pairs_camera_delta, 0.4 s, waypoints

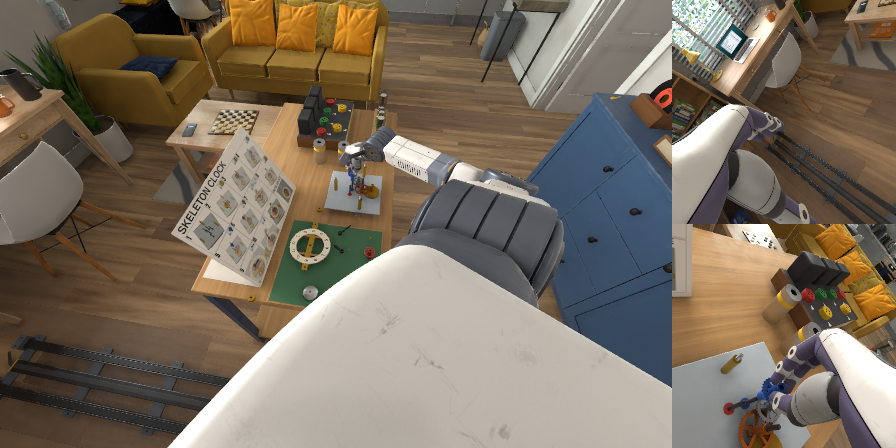R 61 -186 910, 0 52 85, -45 -76 47, 4, tips 15 38 124, 23 58 125, 6 55 125, -10 42 57, -22 41 52. L -477 48 266, 0 57 82, 78 51 -36, 96, tips 15 12 123, 21 -106 124, 4 -106 125, -13 -107 122, -28 -104 102. Base. Head -52 55. Camera 768, 0 -57 -82

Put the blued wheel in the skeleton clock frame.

R: position x=+1 y=+2 z=+3 grip=-4 thumb thumb_x=+1 thumb_y=+7 thumb_z=-1 index index_x=-1 index_y=-4 index_z=-1 middle middle_x=+1 middle_y=-2 middle_z=-2 ring ring_x=+0 ring_y=+0 ring_z=+0 little little_x=+0 little_y=+0 little_z=+0 | L: position x=+0 y=+0 z=+0 | base forward=+0 left=+0 turn_left=+0.0
